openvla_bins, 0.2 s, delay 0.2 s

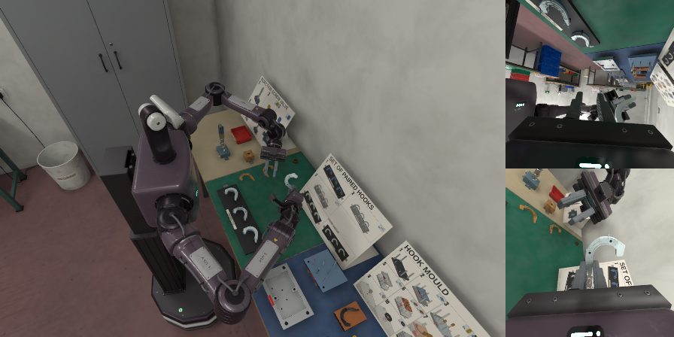R 167 88 1215, 18 -50 85, 52 -69 -51, 11. L 76 26 1269, -16 94 -30, 99 15 -7, 26. Base. Camera 1207, 0 -67 -74

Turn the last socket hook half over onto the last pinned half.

124 115 120 143 130 124 1 143 111 114 95 141 120 61 128 128 128
